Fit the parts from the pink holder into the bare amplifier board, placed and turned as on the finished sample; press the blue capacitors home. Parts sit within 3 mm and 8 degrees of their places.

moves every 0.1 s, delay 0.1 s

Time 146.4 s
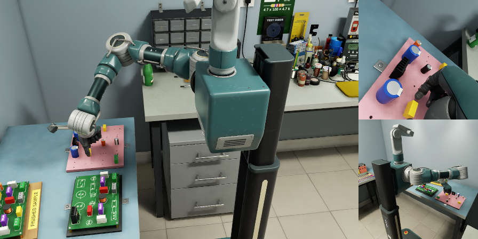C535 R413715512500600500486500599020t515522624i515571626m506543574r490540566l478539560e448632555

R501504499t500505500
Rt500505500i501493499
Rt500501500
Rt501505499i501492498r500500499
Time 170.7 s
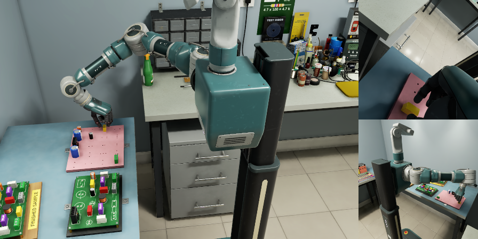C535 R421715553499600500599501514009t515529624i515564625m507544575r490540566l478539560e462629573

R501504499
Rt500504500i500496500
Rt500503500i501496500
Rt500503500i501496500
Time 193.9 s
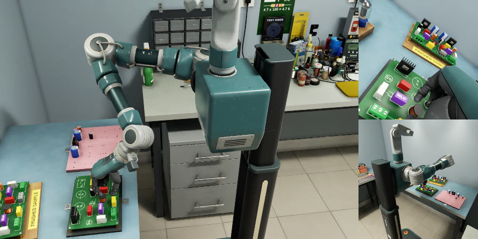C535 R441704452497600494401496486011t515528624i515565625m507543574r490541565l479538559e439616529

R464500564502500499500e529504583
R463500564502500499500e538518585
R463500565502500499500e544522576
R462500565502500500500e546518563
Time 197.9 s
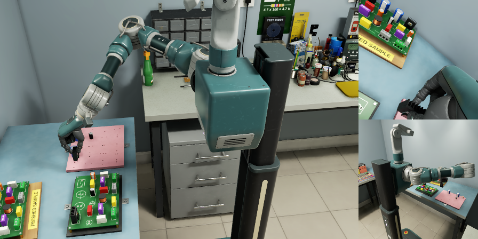C535 R411697483503600500401503488002t515534624i516557625m507545563r490541557l478541552e454620563

R516512455r500502499l500501499
R510519472500501499500
R505521487
R502516496
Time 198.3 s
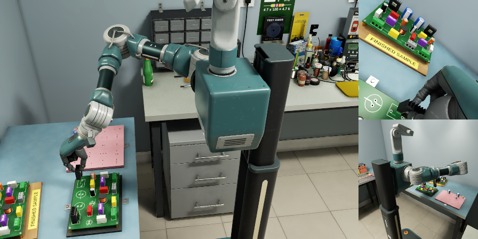C535 R416704470505600500401505489002t515534624i516557625m507545563r490543556l478542551e446624551

R501508499
hold
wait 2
R501501499501500500500
R501502499501501501500
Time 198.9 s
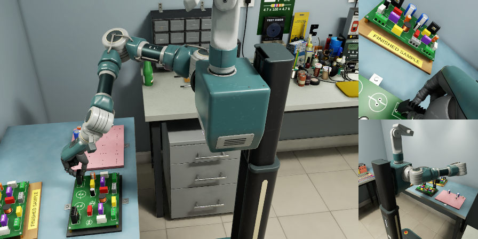C535 R416706470505600500401505489002t515534624i516557625m507545563r490543556l478542551e446626550

R501504498
R501505499
R501505499501500500500e499501498
R501505499e498500497
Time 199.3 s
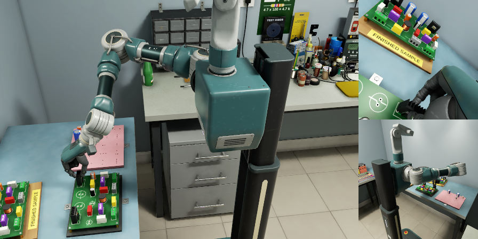C535 R416708470504600501401504490002t515534624i516557625m507545563r490543556l478542551e445627549

R501503498e499500499
Re500500501
hold
hold
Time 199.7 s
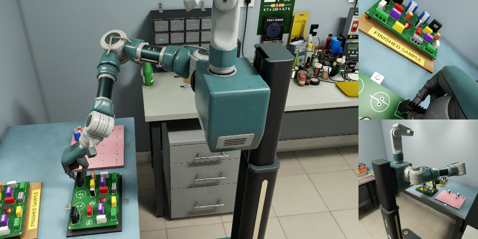C535 R416709470504600501401504490002t515534624i516557625m507545563r490543556l478542551e445627548

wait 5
Rt503512496i502489496
Rt501504499i501496499
Rt500499500i500501500
Rt500499500
Rt500498500i500502500
Rt500498500i499502500
Rt500497500i499503500
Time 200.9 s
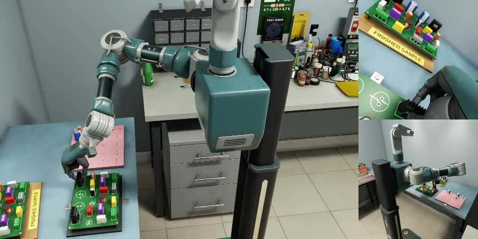C535 R416709470504600501401505490006t515531624i516560625m507545563r490543556l478542551e445627548

hold
Rt500499500i500502500m500500502r500499504l501498502
Ri500502500m500499507l500499503
R501498500m500500505r500498507l501498506
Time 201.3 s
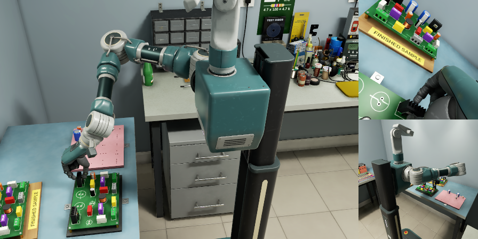C535 R416709470504600501401505490009t515529624i516563625m507545564r490542558l478541552e445627548

R501492499i499501500m500500503l500500504
R501485500t500498500i499502500m499499504r499501503l500500502
R500481503500501500500r500500502l500500502
R499481511500503500500i500502500m500500505r500500502
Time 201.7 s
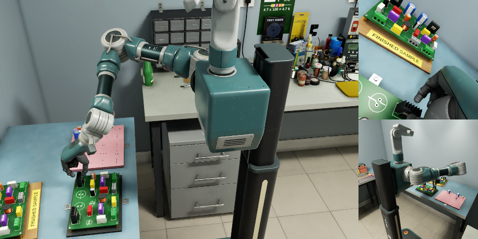C535 R415704470504600501401505491011t515528624i515565625m506543571r490542564l478540557e446624550

R494488527500507500500m500500502r500499502
R490495545500512501500m500501502l500500501
R486499562500516501500r500499501
R484500571500519502500e532499543
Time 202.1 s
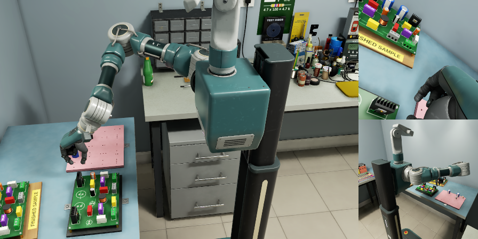C535 R411701486504600501400504505012t515527624i515567626m506544574r490540566l478540558e453623561

R483500574500520502500l501499501
R483500574501520501500
R483499574501520501500
R483499575501520502500
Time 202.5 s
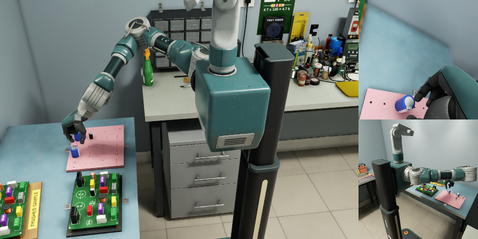C535 R404701513502600500404502529013t515527624i515567626m506544574r490540566l479539559e463623573

R484499573501520502500
R485502568501518501500e520501514
R488509554501515501500
R491517538501511501500
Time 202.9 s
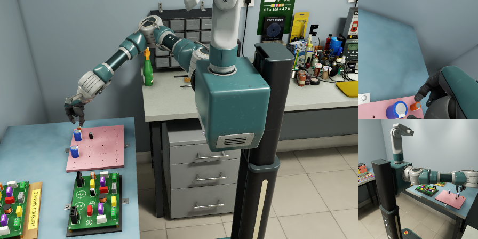C535 R396703543500600499417501555013t515527624i515567626m506544574r490540566l479539559e475625583

R496522520
R499519507501502501500
R501512500
hold
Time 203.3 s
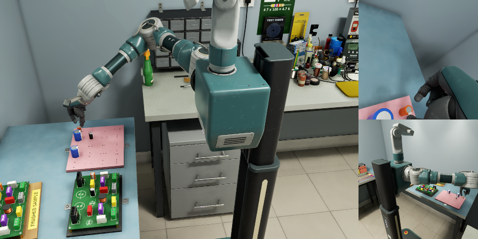C535 R395710549500600500420500560013t515527624i515567626m506544574r490540566l479539559e474627582

hold
hold
R501503500
R501507500499500500500
R501510499
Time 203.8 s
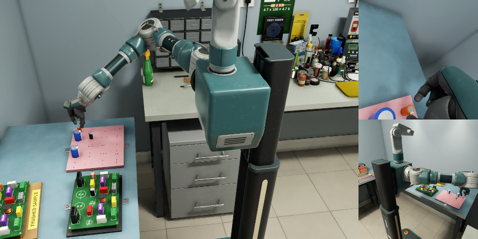C535 R395712549500600500420500560013t515527624i515567626m506544574r490540566l479539559e474628582

R500509499t500502500i500497500
R501507499t500504500i500495500
R501504499i500495500
Rt500504500i500494500
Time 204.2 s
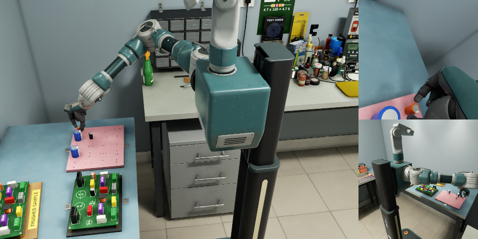C535 R395715549500600499420500560009t515530624i515563626m506544574r490540566l479539559e473629582

R501500499t500503500i500494500
Rt500503500i501494500
Rt501503499i501495498
Rt501510497i502490496m500500497r500501498l500500498
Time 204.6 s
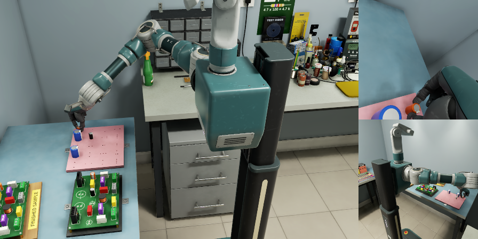C535 R395715549500600499420500560005t515531624i515559626m506544574r490540566l479539559e473629582

R501495499t502517494i503485493r500500497
R501487499m500500497r500500497l501500497
R502476497500501500500t501517494i502484494m500500497r500500497
R503466494500504500500t501516495m500500497r500500497l501501497
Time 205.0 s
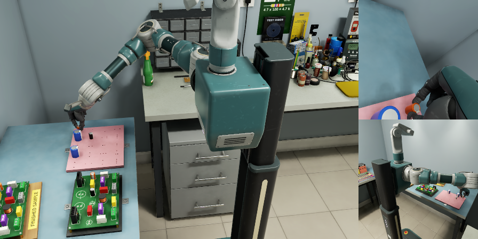C535 R395713549500600499420500560003t515533624i517558625m506544571r490540563l479539557e474628582

R505463486500511501500m500500497r500500497
R508466474500521501500t502516495m500500497r500500497l500500498e481488486
R512476462501531500500m500500497r500500497l500500498e467488475
R515487454501539499500e456493463
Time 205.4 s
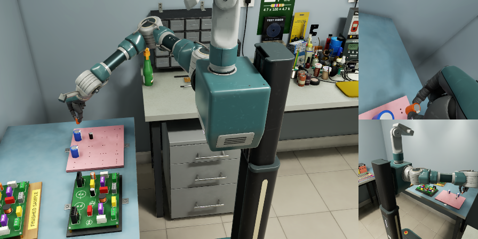C535 R397701544499600499429500571003t515533624i516558625m506544568r490540560l479540554e472625581

R517496450501543499500m500500497r500501498l500501498e453502455
R518499448501545500500e455505450
R518501448501545500500e460501448
R518500448501544499500m500501498r499501499l500501499e465491445
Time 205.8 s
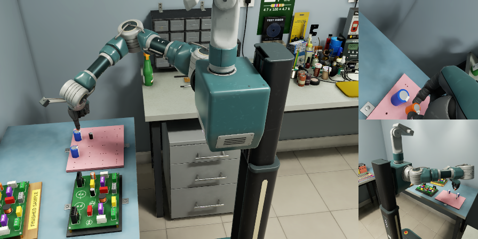C535 R404697523499600501486499599003t515533624i516558625m506545564r491541558l479541552e451624559

R518499448500544499500e470483443
R518499449500545500500e476488447
R518499449500546500500r500501499e483495456
R518500450500545500500e487507465
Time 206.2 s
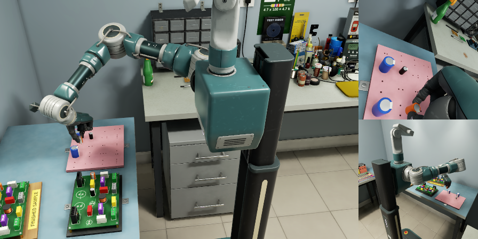C535 R411697504500600501545499589004t515533624i516558625m507546563r490541557l478541551e442619539

R517501449500545499500e490511470
R518501449499545499500
R518501449499545500500
R518501449499545500500
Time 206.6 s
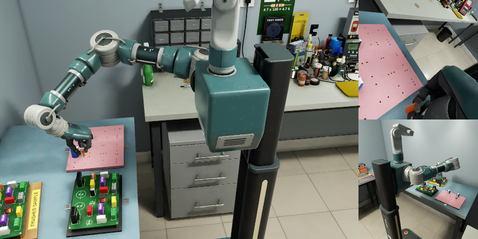C535 R418697484502600501588498547004t515533624i516558625m507546563r490542556l478541551e439623530

R518501449499545500500
R518501449499545500500
R518502450499545500500
R517504451499544500500
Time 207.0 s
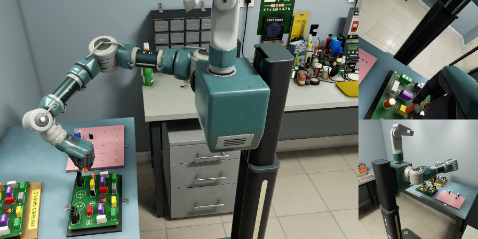C535 R425697464502600499599498489004t515533624i516558625m507546563r490542556l478541551e438625529

R515510458499538500500
R511520468499529500500
R507526479499519500500
R504526489499510500500
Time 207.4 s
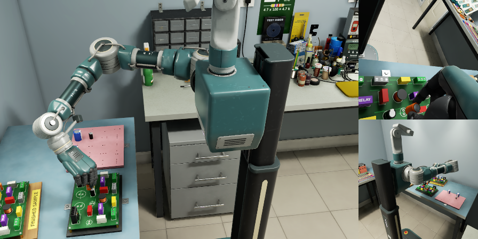C535 R430701450502600498585498448004t515533624i516558625m507546563r490542556l478541551e439627530

R502518496
R501509499
hold
hold
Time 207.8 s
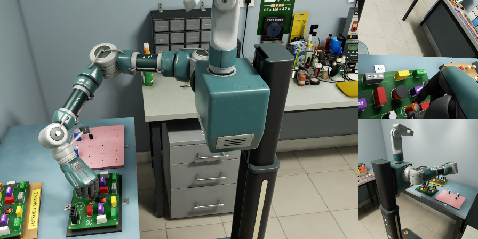C535 R431709448502600497580497441004t515533624i516558625m507546563r490542556l478541551e438631529

hold
R502500499500499500500
R502502499500496501500
R502503499500495501500
R501505499
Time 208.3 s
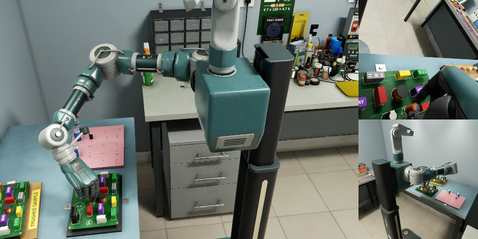C535 R431709448501600497583497444004t515533624i516558625m507546563r490542556l478541551e438632529

R501506499
R502506499
R502505499
R501500500
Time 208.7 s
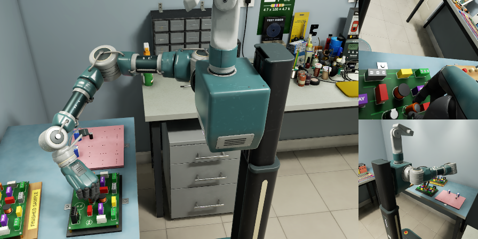C535 R431711447501600497583498445004t515533624i516558625m507546563r490542556l478541551e438633528

hold
hold
hold
R501499499
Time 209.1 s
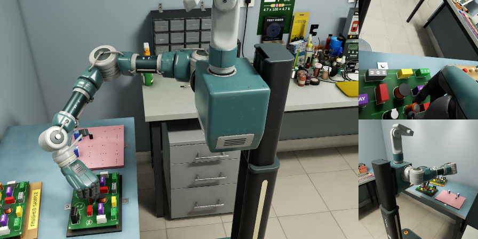C535 R431711448501600497583497445004t515533624i516558625m507546563r490542556l478541551e438633528

hold
R502499499500500501500
R502498499500499502500
R502498499
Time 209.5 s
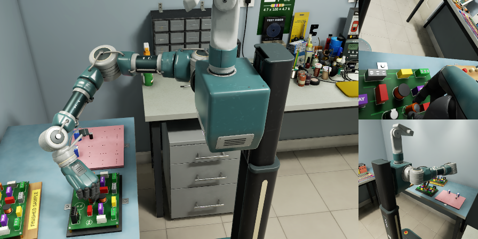C535 R431710447500600497583498445004t515533624i516558625m507546563r490542556l478541551e438632528

R502501498
R501504499500500501500
R501506499
R501505500
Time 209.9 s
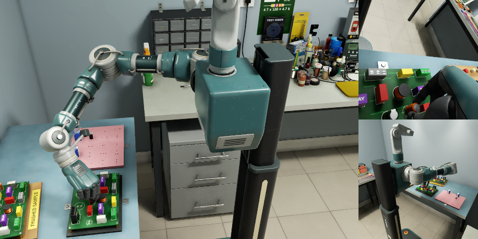C535 R431711447499600497584499445004t515533624i516558625m507546563r490542556l478541551e438633528

hold
R501501499
hold
hold
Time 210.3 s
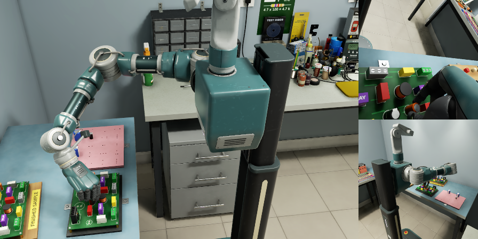C535 R431712447499600497584499445004t515533624i516558625m507546563r490542556l478541551e438633528

Rt501515496i502485495r500501500
Rt500507498i501493498
Rt500499500i500501500r500499500
Rr500499500
Rt500499500i500502500
Rt500498500i500502500
Rt500497500i499503500
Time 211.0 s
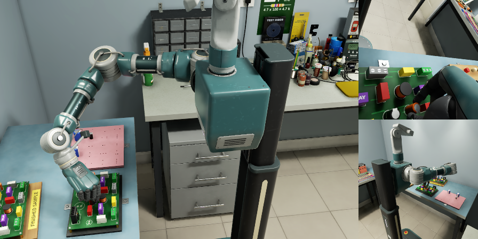C535 R431712447499600497584499445007t515531624i516561626m507546563r490542556l478541551e438633528

hold
Rt500499500i499503500m500498503r500500503l500500502
Ri500502500m500499504r500499504l500499503
R501499500m500499507l501498506
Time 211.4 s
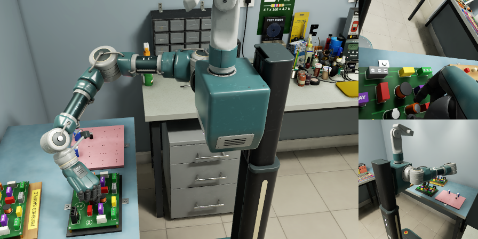C535 R431712447499600497584499445010t515528624i515564626m507544564r490541558l478541552e438633528

R501493500i500501500r500499506
R500484500t500499500i500501500m500500503l500500503
R499476502i500501500m500500502r500500504l500500502
R499473506m500500502l500500502
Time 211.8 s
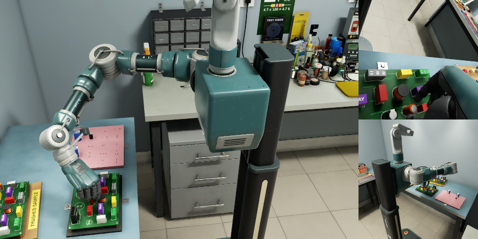C535 R431707448499600497584499445012t515528624i515566626m507544570r490540564l478540557e438630529

R496479521500501500500r500500502
R492489538m500500502
R489497556m500500502
R487500566501501499500
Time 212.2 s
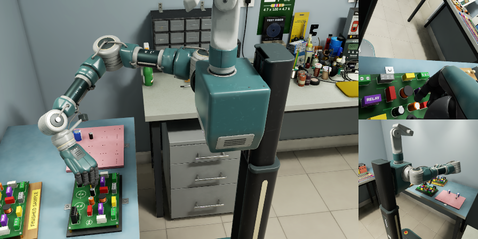C535 R428702458499600497583499445012t515528624i515566626m507544572r490540566l479540559e440627536

R486500571m499500502
R485500571501501500500
R485499571501501500500e521497535
R485499571502502500500
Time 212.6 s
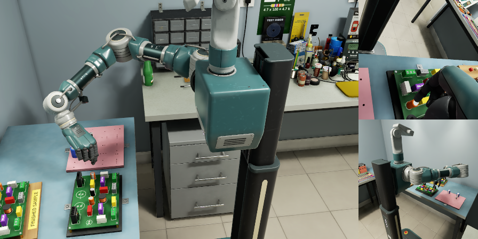C535 R421702490499600497582499443012t515528624i515566626m506543574r490540566l479540559e450627558

R485499572
R486500572501501499500
R486500570501501499500
R486500567
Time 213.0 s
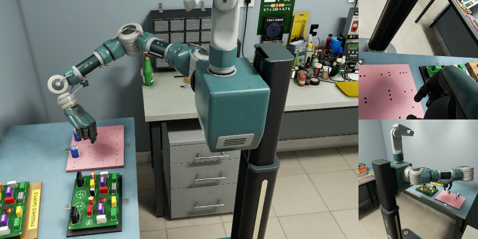C535 R414702519500600498581499441012t515528624i515566626m506543574r490540566l479540559e458627569

R489506556502501500500
R492514542
R496520524e496507496
R499520510
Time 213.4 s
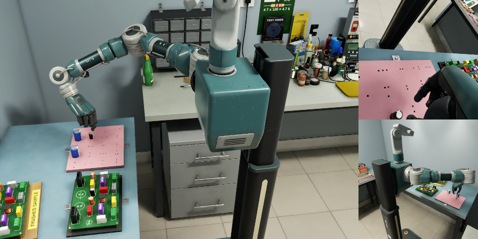C535 R410707538500600499580499440012t515528624i515566626m506543574r490540566l479540559e460630570

R500514501
hold
hold
hold
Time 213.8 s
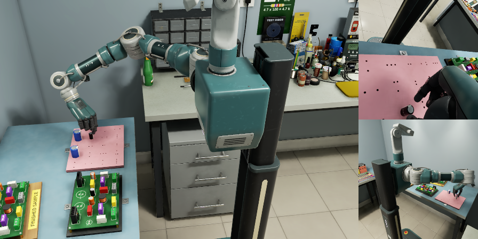C535 R409710538500600499580500441012t515528624i515566626m506543574r490540566l479540559e459631569

R501503499
R501508499
R502511499
R502510499t500502501i500496500
R502507499t500504501i500494500
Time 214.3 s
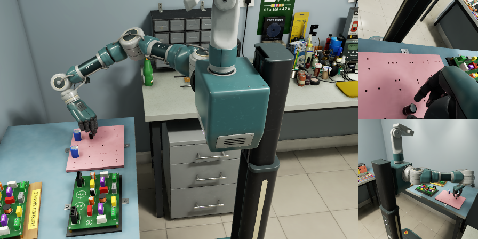C535 R410714538500600499580500441012t515528624i515566626m506543574r490540566l479540559e459633569

R501504499t500505500i500494500
Rt500506500i500493500
Rt500506500i501494500
R501499499t500504499i501495499
